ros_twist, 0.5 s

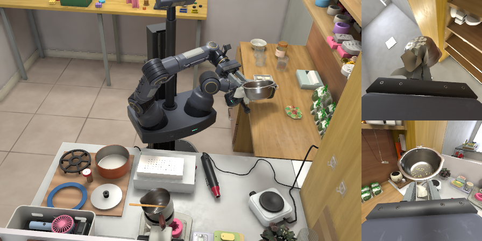R 401 152 384, 94 20 -26, 23 -97 10, 33. L 418 185 348, 68 -14 72, -17 92 34, 2. Base. Camera 1347 -624 1165, -68 35 -65, 43 90 3

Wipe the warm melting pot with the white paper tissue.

right_twist: {linear: {x: 0.000, y: 0.000, z: 0.000}, angular: {x: 0.00, y: 0.00, z: 0.00}}
right_gripper: {position: 0.020}
left_twist: {linear: {x: -0.003, y: 0.002, z: -0.008}, angular: {x: 0.00, y: 0.00, z: 0.00}}
left_gripper: {position: 0.005}
cmd_vel: {linear: {x: 0.000, y: 0.000}, angular: {z: 0.000}}
